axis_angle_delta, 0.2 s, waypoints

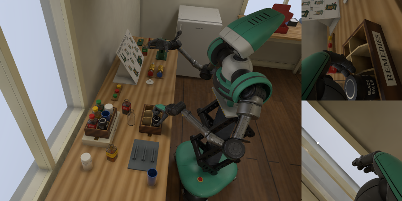R 437 -260 385, 31 94 10, 89 -33 31, 96, tips 15 -12 123, 21 106 124, 4 106 125, -13 107 122, -28 104 102. L 475 95 96, 46 3 -88, -10 99 -2, 60, tips 15 -9 125, 24 -84 126, 6 -84 126, -10 -40 63, -21 -39 57. Base. Camera 662 1021 1061, -11 -75 -66, -99 11 5

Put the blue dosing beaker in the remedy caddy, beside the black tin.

right position: 0.0 0.0 0.0
left position: 0.2 0.4 3.3; gripper: 6.1; thumb: 0.0 0.0 0.0; index: 0.0 0.0 0.0; middle: 0.0 0.0 0.0; ring: 0.0 0.0 0.2; little: 0.0 0.0 0.1
